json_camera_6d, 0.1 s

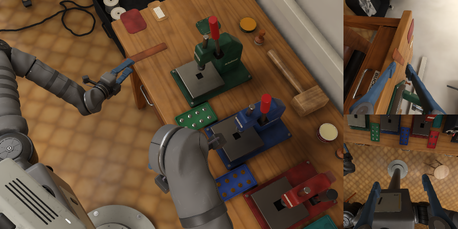R 9 157 801, -1 38 92, 69 67 -27, 124. L -171 -192 1437, 50 -60 62, 19 -62 -76, 30. Camera 1290, 1 -39 -92
{"right": {"position": [0.009, 0.157, 0.801], "rotation": [0.724, -0.634, 0.272, 0.689, 0.672, -0.271], "gripper": 0.124}, "left": {"position": [-0.171, -0.192, 1.437], "rotation": [-0.842, -0.502, 0.196, 0.194, -0.621, -0.760], "gripper": 0.030}}

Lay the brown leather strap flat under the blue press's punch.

{"right": {"position": [0.009, 0.157, 0.801], "rotation": [0.724, -0.634, 0.272, 0.689, 0.671, -0.272], "gripper": 0.124}, "left": {"position": [-0.197, -0.173, 1.461], "rotation": [-0.843, -0.502, 0.194, 0.126, -0.536, -0.835], "gripper": 0.030}}
